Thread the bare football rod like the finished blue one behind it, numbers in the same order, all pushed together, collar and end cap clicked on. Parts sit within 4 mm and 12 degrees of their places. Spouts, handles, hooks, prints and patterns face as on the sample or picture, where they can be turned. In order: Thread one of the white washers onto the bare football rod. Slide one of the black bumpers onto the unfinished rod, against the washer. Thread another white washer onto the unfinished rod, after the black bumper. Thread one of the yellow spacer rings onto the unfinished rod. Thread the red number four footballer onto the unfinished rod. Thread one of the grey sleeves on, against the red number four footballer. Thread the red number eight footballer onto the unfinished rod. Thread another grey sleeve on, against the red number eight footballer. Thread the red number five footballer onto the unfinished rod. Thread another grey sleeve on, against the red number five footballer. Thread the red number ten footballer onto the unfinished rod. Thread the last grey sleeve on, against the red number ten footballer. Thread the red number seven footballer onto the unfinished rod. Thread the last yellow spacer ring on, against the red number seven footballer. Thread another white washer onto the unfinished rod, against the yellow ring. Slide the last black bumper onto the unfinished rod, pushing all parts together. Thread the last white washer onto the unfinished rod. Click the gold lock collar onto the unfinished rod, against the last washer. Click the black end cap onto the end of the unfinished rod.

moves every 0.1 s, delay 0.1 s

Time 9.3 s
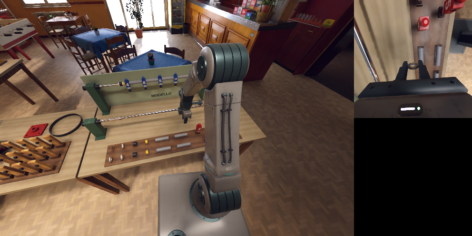C549 R518654382500600500522500402028e528532322

R554497513e527503505
R553497513
R554498514
R554498514
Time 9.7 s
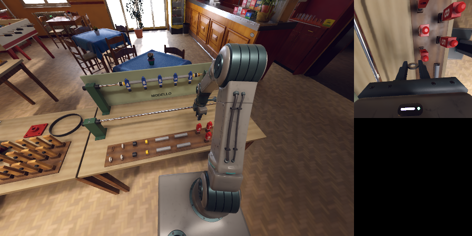C549 R542653387500600500522500402028e540534324

R554498514
R554498514
R553499516
R552500518
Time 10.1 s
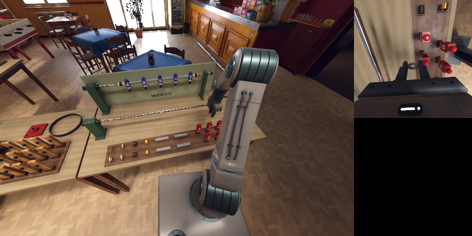C549 R566652394500600500522500402028e550538328

R552500520
R551501523
R546503529
R538504536
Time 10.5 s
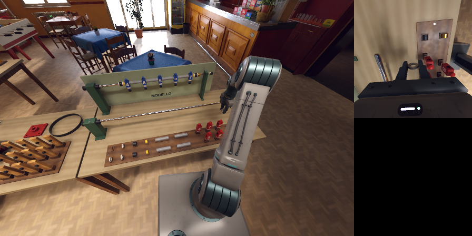C549 R587652404500600500522500402028e560547335

R523505544e517538526
R508505547
R499503539
R494501527
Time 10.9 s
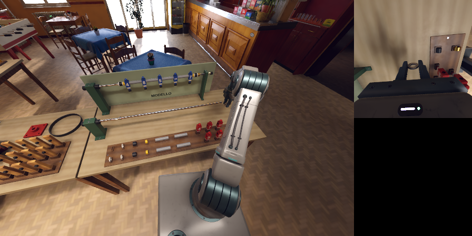C549 R593654422500600500522500402028e565563346

R496500513
hold
hold
R500499500
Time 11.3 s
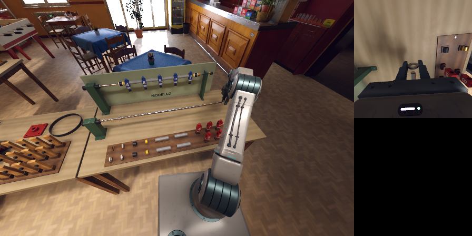C549 R592654426500600500522500402028e564566348

R499500500
R496500500
R492500499
R490500499
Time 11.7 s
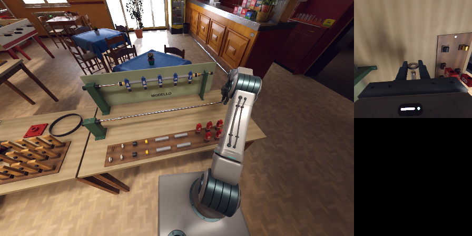C549 R591654426500600500522500402028e563565348

R490500498500500501500
R490500498
R491500498
R494500499
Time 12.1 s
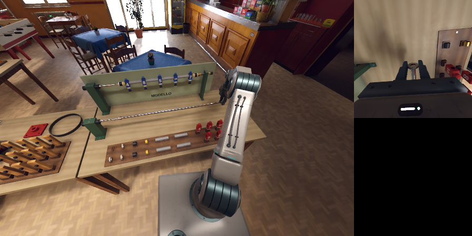C549 R586654425500600500522500402028e562563347

R498500500
hold
hold
R495500499
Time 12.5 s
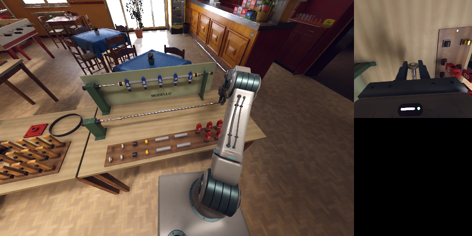C549 R586654425499600500522500402028e561563347

R490500498
R492499498
hold
hold
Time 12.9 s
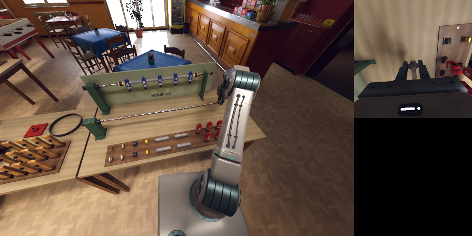C549 R583654424500600500522500402028e560562347

hold
R500500500500500500510
R500500500500500500506
hold
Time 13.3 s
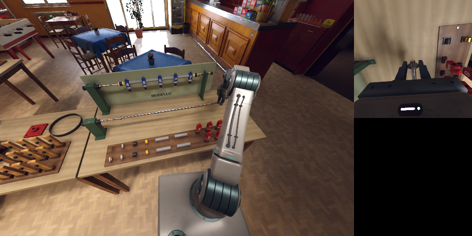C549 R583654424499600500522500402034e560562347

hold
R499498500
R498489499
R494478498
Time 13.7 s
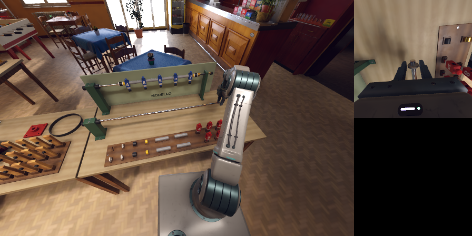C549 R583653424499600500522500402034e560561346

R480473491
R464475484
R453484479
R450495476
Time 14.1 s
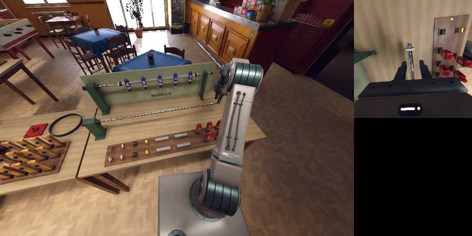C549 R569643418500600501522501402034e552549339

R450503476
R450506476
R450509475
R451511475
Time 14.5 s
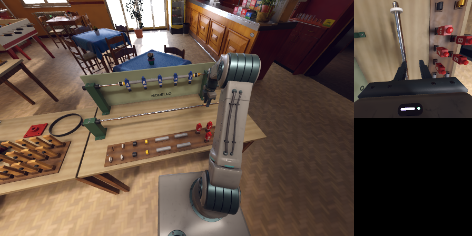C549 R547645407500600501522501402034e541540333

R451511476e481490491
R450511476e481492492
R450512476e479494493
R451513476e478496494
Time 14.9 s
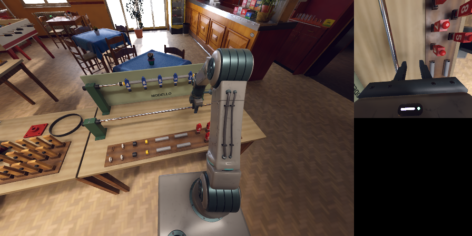C549 R525651397499600500522501402034e532537329

R451512477e477497494
R451512477e477499495
R450512477e476500496
R450512477e475501496
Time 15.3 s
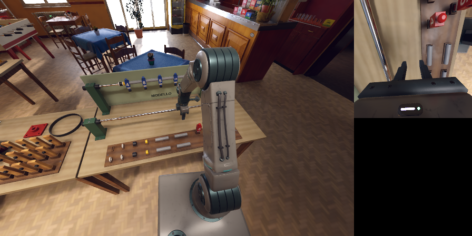C549 R503656387499600500522501402034e522536326

R451512476500500499500e474503496
R451512476
R450512477
R450513478
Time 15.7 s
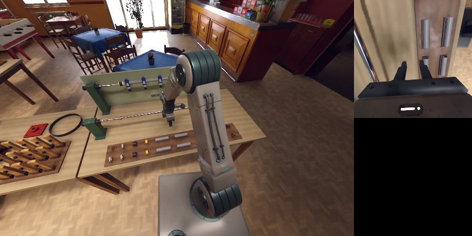C549 R482661376500600500522500402034e510538324

R451513477
R451512477
R450512477
R450513478
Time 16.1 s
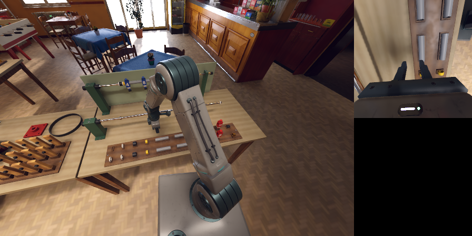C549 R460667366500600500521500402034e496542322

R450512478
R451512477
R452512478
R454511480e474516494
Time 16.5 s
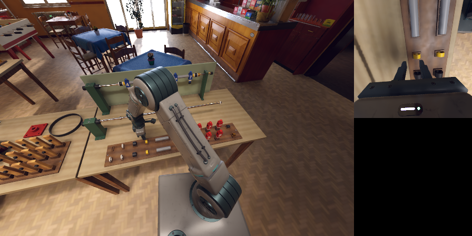C549 R438673356500600500522500402034e482548318

R464508485
R476505490
R488502495
R497501498
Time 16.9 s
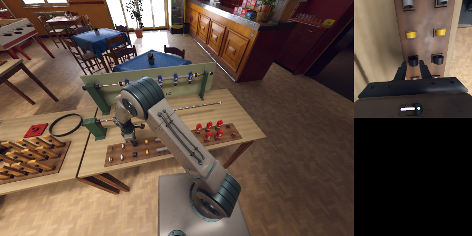C549 R426675351500600500522500402034e476553316

hold
hold
R500511500
R500521500
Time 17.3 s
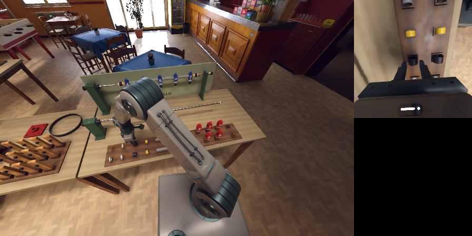C549 R426677351500600500522500402034e475554317

R500522500
R500516500
R500508500
hold
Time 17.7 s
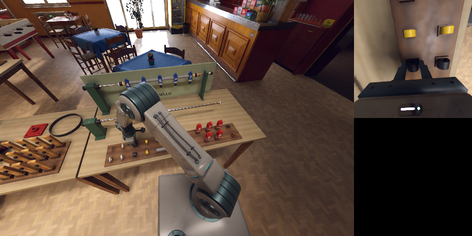C549 R426684351500600500522500402034e472558318

hold
R500501500500500500466
hold
hold
hold
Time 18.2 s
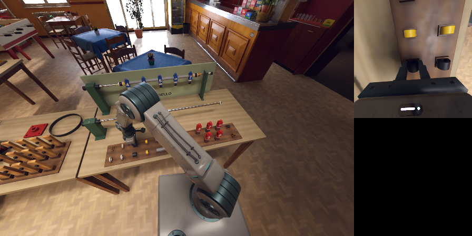C549 R426684351500600500521500402028e472558318

R501495500
R501484500
R510473503
R525466508
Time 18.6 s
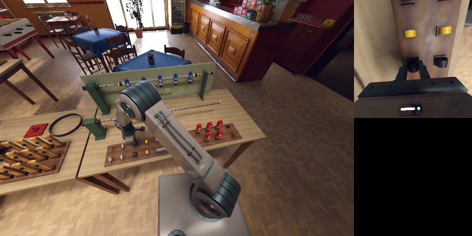C549 R428678352500600500522500402028e475554317

R539467513
R546473515
R549480517
R550483518e535482506
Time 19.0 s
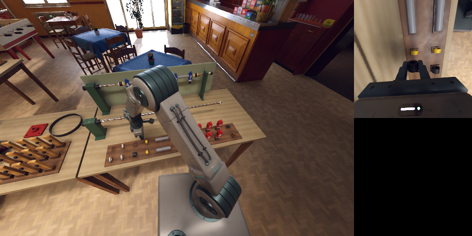C549 R447666358500600500522500402028e489542317

R551485519
R551487520
R550488519
R551489519
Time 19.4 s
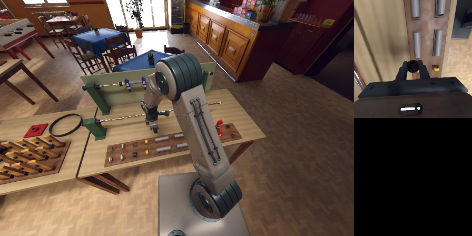C549 R469660367500600500522500402028e504536319

R552491519
R553493518
R552493517500500500500
R553494516
